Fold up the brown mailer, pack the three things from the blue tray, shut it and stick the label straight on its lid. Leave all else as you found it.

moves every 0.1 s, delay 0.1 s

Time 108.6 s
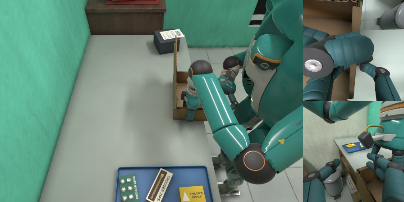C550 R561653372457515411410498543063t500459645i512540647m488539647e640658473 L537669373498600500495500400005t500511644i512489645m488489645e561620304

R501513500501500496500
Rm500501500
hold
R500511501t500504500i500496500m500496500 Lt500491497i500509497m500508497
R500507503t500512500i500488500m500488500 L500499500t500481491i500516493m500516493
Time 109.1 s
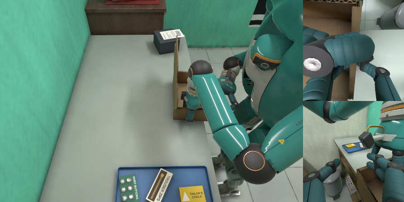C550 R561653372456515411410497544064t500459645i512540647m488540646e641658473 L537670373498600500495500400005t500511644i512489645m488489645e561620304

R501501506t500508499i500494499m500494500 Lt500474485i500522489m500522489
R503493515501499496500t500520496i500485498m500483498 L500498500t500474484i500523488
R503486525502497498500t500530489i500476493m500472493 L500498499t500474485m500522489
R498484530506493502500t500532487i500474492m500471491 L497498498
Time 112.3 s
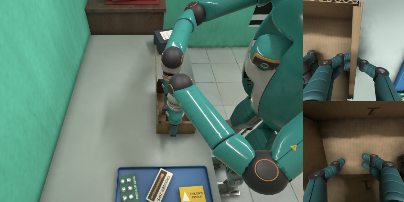C550 R520671393501600500502500400040t500470646i512527646m488527646e546609463 L520669357498600500502500400003t500510644i512490645m488490645e562614296

R500509501t500501500
Ri500501501m500502501
Ri500502501
L500499501t500480490i500518492m500517492
R500508501m500503501 L500496501t500493497i500506498m500506498
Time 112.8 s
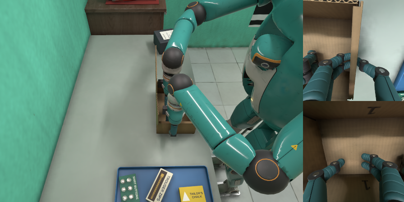C550 R519671393500600500502500400040t500470645i512527646m488527646e547609463 L520669357498600500502500400003t500510644i512490645m488490645e562614296

R500507501 L502492501499501500500t500501500i500499500m500499500
Rt500502501i500503502 L506482499501502500500t500502500i500498500m500498500
R499507501500501500500m500504502 L510471494505502500500t500502499i500497499m500497499
L516465484512501498500t500503499i500496500m500496500
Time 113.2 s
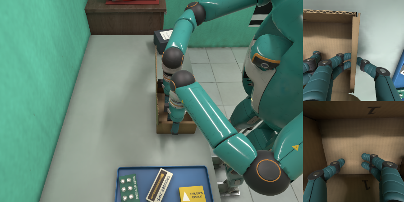C550 R519671393500600500503500400040t500470645i512527646m488527646e546609463 L522664357498600501500501400008t500513645i512488646m488488645e562613295

Rt500502500 L520464475518499496500t500513500i500487500m500486500
Rm500503501 L516470471519495493500t500521501i500478499m500477499
Ri500502501 L509479474517491490500t500527501i500471498m500471499
Rt500501500 L501489479515487486500i500480500m500481500
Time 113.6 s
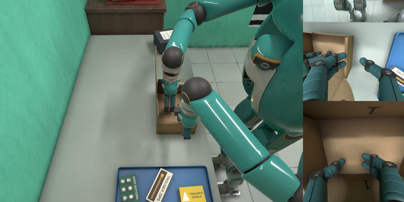C550 R519671393500600499502499400039t500471646i512528647m488528647e547609463 L529650348504597526506526404040t500528645i512471646m488470646e573608280

L496494481514485484500i500491501m500491501
L495497481513485483500t500505500i500499501m500499501
L495497482512485483500
L495497482512485483500
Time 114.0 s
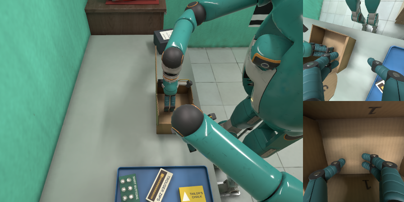C550 R519671393500600499502499400039t500471646i512528647m488528647e547609463 L529647341517586547533540415070t500543645i512456647m488456647e580608275

L496497482512484483500
L496498482512484483500
Rt500501500 L495497483513485483500
Rt500500499 L492497485513485483500
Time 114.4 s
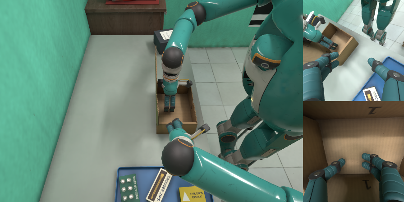C550 R519671393500600499502499400039t500471646i512528647m488528647e547609463 L527645334523571567562543434070t500544645i512456647m488457647e584610273

Rt500499500m500503500 L488498488512485483500
Rt500500501 L477499495512485483500
Rt500500501 L467500501513485483500
L460501505513484483500
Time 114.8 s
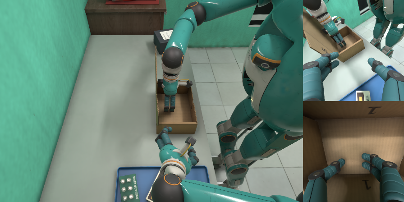C550 R519671393500600499502499400040t500471645i512528646m488529646e547609463 L520643331520551584584535458070t500544645i512456647m488457647e583613275

Ri500503501 L457501506512484483500
L456500507512485483500
L456500507512484483500
Rm500501501 L460501509510484485500
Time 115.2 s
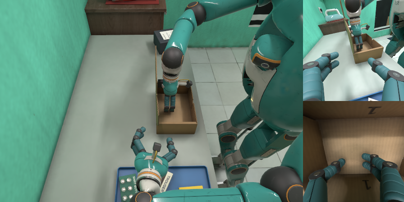C550 R519671393500600500502500400040t500471646i512528646m488529646e546609463 L502642333510529595597517485070t500544645i512456647m488457647e571616287

L464500513509484487500
Rm500500501 L474500522506490491500
Rt500499500 L484501529504496495500
L491500527502499498500
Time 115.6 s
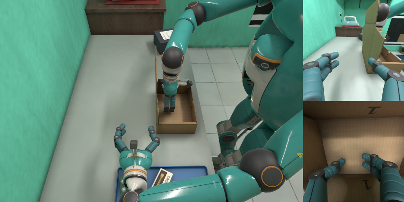C550 R519671393500600500502500400040t500471646i512528646m488529647e546609463 L489642341497517598600502503070t500544645i512456647m488457647e562616298

Rm500500501 L497501518501500499500
L499501508
hold
Rm500499500
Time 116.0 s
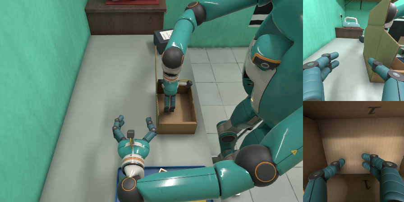C550 R519671392500600499502499400040t500471645i512527646m488529647e547609463 L487642347497516599600500503070t500544645i512456647m488457647e561618302

Ri500504502m500499501
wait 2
L499501500
Rm500499500
Ri500505501
hold
Rt500501500
Ri500505501
R500508502 L500500499t500495500i500505500m500505500
Ri500505501 L502499497
R500509502 L504498495501501500500t500495500i500505500m500505500
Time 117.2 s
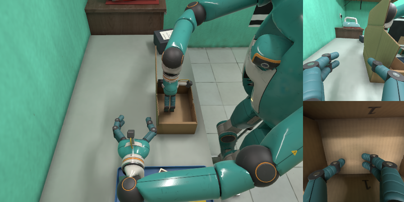C550 R519671392500600499502499400040t500471645i512528646m488529647e547609463 L488642347497516599600500503067t500542645i512458647m488459647e561618301

Ri500506502m500498500 L506499496t500495500i500505500m500505500
L510500497501502499500t500495500i500505500m500505500
Rt500500501 L515501497501502499500t500495500i500505500m500505500e513506486
L518500498t500495500i500505500m500505500e518508482
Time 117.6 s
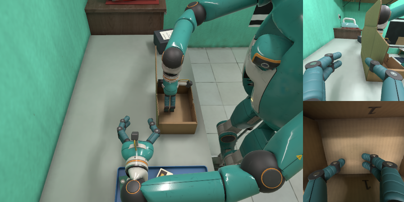C550 R519671392500600499502499400040t500471645i512528646m488529647e547609463 L492641346499514599600500501055t500536645i512464647m488464647e564619299

Rm500497500 L519501500t500495500i500505500m500505500e522511482
Rt500500501 L520500504501500500500t500495500i500505500m500505500e523512484
L522500508t500495500i500505500m500505500
L521499513t500495500i500505500m500505500
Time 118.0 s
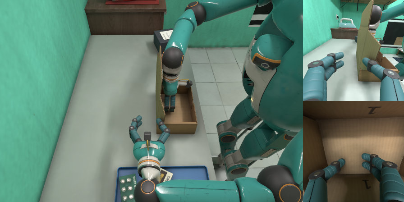C550 R519671393500600499502499400040t500471646i512528647m488528647e547609463 L500641347500514599600500500043t500530645i512469647m488469647e573623291

L518499518t500496500i500505500m500505500
L514499522t500497501i500505500m500505500
L509500524t500498501i500505500m500505500
L504500523t500498501i500505500m500505500
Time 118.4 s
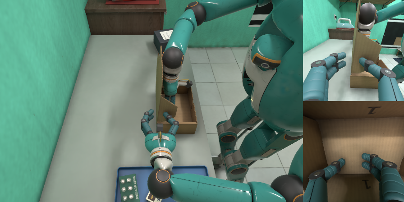C550 R519671392500600500502500400039t500471646i512528647m488528647e547609463 L508641354500514599600500500029t500521644i512475647m488475647e581628288

L502500519t500497501i500505500m500505500
L500500515t500498501i500505500m500505500
L498501512t500497501i500505500m500505500
L497500510500500501500t500502501i500505500m500505500
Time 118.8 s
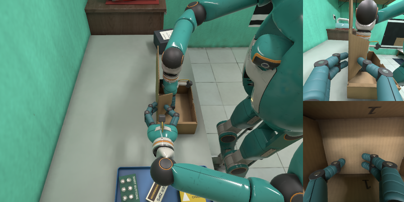C550 R519671393500600500502500400039t500471646i512528647m488527647e547609463 L509641361500514599600499500020t500517645i512480647m488480647e582630289

Rt500499500i500506502 L496500510t500501500i500501499m500501499
Rm500500501 L495500510t500495498i500503498m500504498
L495501509i500502499m500502499
Rm500501500 L496501507
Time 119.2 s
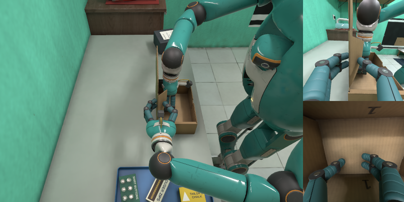C550 R519671393500600499502499400039t500471646i512528647m488527647e547609463 L508641364500514599600500500016t500516644i512483646m488483646e580630291

L496501505i500503500m500502500
L495501505t500497499i500504499m500504499
L495501505t500496499i500505499m500505499
Ri500507501m500502500 L495501504t500495499
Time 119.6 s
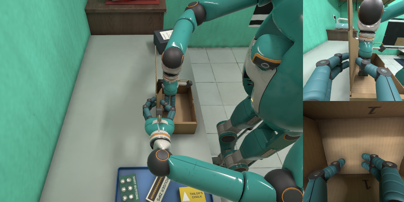C550 R519671393500600499502499400039t500471645i512528646m488527646e547609463 L507641366500514599600500500010t500512643i512485646m488486646e579630292

L496501503t500495499i500504499m500504499
L497501502t500495499i500505499m500504499
Ri500506502 Lt500494498i500505498m500505498
Rm500502501 Lt500493498i500506498m500506498
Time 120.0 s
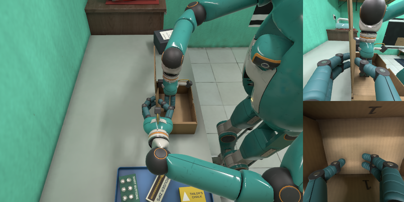C550 R519671393500600500502500400039t500471645i512528646m488527646e547609463 L506641367500514599600500500004t500509643i512488645m488489645e578630293

Li500507498m500506498
Lt500493497
R499501500500500500500 L498500501m500506498
Lt500492497i500507498m500507498
Ri500506502 L499500501
Ri500505502m500500501
Ri500504502m500499500
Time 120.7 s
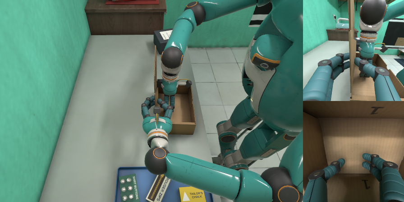C550 R519671393500600499503499400042t500470646i512530647m488529647e546609463 L505641367500514599600500500003t500509643i512488646m488489646e578630293

Ri500503501 Li500508497m500509496
R500500500500500500500m500499499
Ri500503501
Ri500502501
Ri500501500
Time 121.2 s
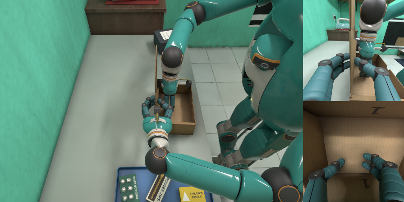C550 R519670393499600499503499400042t500470646i512531648m488528647e546609463 L505641367500514599600500500003t500509644i512488646m488489645e578630293

Rt500499500i500501499m500502500 Lt500493497i500507498m500508497
R501505500t500491500i500510499m500510500 Lt500497499i500503499m500504499
R502509501500501499500t500486500i500514499m500515500 L500502498t500501500i500499500m500499500
R503509502i500515499 L501502497t500502500i500498500m500498500
Rt500489500i500515500 L501501495t500503500i500497500m500497500
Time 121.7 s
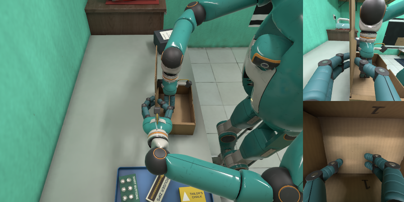C550 R519671393500600499502499400055t500464645i512536646m488537647e547609463 L505641367500514599600500500006t500510644i512487646m488488646e578630293

Rt500490500i500512499m500505500 L501501489t500503500i500496500m500497500
Rt500490500i500509500m500505500 L501501483t500511500i500490500m500490500
R501508501501500500500t500491500 L502501473t500518500i500484500m500484500
Rt500491500i500501500 L503501463t500519500i500488500
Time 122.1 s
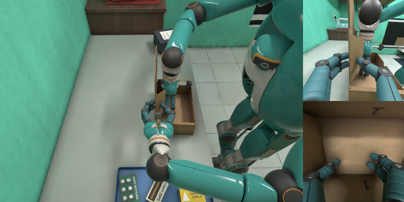C550 R519671393500600499502499400069t500458645i512548646m488540646e547609463 L506641361500514599600500500021t500519645i512480646m488481646e579630292

R504502502i500499501m500506501 L506501463497504503500t500510500i500494500m500493500
R507493502501501499500i500498501 L510500471493508506500t500501500m500499500
R512475503t500496500i500500501 L513498481489512510500t500497501i500501500
R516456503500501500500t500507500i500495500m500495500 L517497490487515513500
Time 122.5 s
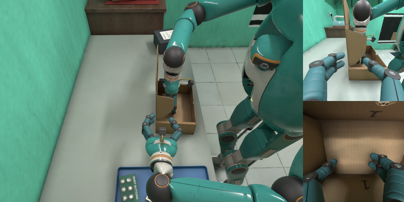C550 R521669393500600500501500400078t500451645i512547646m488545647e547610464 L510641347506521598600506493043t500531645i512471647m488471646e581626286

R519453511497501500500t500502501i500499500m500499500 L518497494486516515500
R518462522494501499500t500507500i500496500m500496500 L519499494485517514500
R514476538490501499500t500517498i500487499m500488499 L519498494485517514500
R511489552487501499500t500501500i500498500m500499500 L518498495485517515500
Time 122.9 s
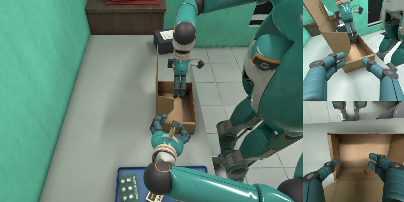C550 R528651400500600493500493400071t500456645i512544647m488543647e546604473 L518640344522543587591522466041t500529646i512472647m488472646e579619282

R508496554485503497500t500497500m500502500 L518498495486517515500
R504497546485506493500t500492501 L519497495486516514500e500482489
R500497533485509489500 L519498494486516514500
R497497524486513485500 L519498494485517514500
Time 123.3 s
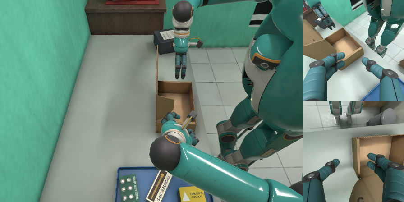C550 R531648420505596472492472404068t500456645i512542647m488542647e559606500 L527639341529566569574530440040t500529646i512472647m488472646e579612278

R496496520487515483500 L518498497485517514500
R496496518488515483500 L517498500486516515500
R497497518487515483500 L512499509486516515500
R497497517487516483500 L505501518486516514500
